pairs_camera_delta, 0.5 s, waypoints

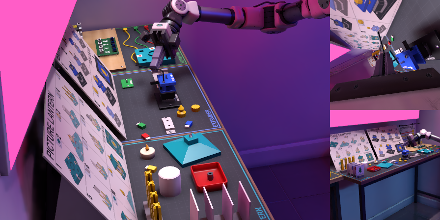R -29 -126 1575, -27 80 -53, 28 60 75, 3. Camera 763, -7 -87 -48

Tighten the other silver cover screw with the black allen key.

position x=+0 y=-6 z=-4 rotation rx=+7.6 ry=+10.0 rz=+0.2 grip=-3
